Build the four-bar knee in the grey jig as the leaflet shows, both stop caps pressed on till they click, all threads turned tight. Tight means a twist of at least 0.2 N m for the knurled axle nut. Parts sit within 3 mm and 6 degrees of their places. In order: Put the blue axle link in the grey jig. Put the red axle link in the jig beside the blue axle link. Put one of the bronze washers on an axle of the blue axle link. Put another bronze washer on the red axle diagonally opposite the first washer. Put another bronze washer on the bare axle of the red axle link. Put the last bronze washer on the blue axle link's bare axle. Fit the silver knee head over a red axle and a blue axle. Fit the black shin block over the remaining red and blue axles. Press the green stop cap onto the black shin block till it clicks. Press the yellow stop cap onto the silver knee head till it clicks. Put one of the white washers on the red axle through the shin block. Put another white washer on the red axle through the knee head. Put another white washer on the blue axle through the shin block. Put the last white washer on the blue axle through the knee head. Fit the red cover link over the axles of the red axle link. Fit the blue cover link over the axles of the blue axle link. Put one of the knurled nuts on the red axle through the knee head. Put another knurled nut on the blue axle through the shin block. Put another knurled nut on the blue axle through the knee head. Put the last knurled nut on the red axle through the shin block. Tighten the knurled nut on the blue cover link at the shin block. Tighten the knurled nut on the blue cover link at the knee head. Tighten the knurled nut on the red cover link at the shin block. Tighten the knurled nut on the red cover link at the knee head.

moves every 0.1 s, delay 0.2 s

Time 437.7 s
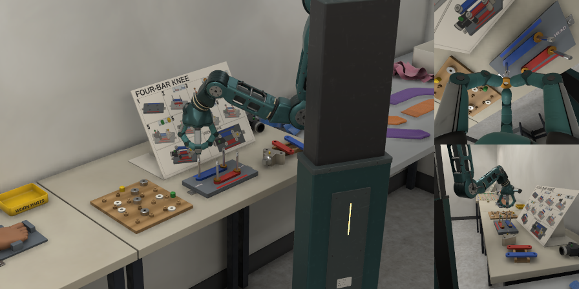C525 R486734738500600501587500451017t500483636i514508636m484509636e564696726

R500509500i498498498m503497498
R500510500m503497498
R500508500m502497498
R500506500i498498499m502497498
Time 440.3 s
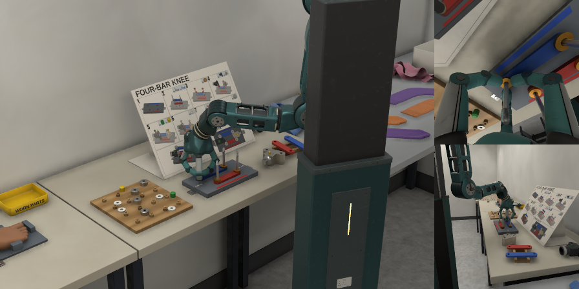C525 R487756738500600501587500451017t500483636i514508636m485509636e568696726

R500500500499499500500t500497500i502501500m498501500
R500500500499500500500t500495500i505503500m496502500
R500498500500501500500
R500493500t500497501m498501501
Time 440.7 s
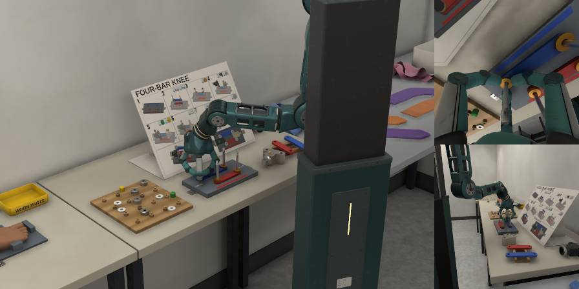C525 R487756738500600500588500452021t500481636i515509636m483510636e568697726

R500488500
R500479500
R500469500
R499461501
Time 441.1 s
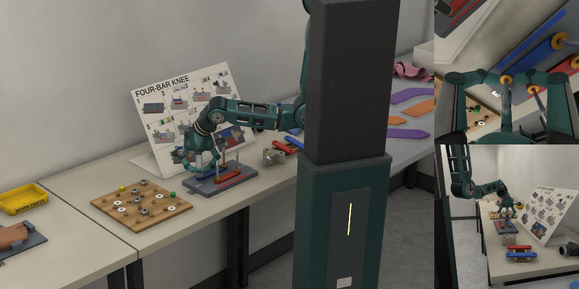C525 R487753738500600500587500451028t500477637i519511636m481511637e568697726

R499460500
R500474500
hold
hold
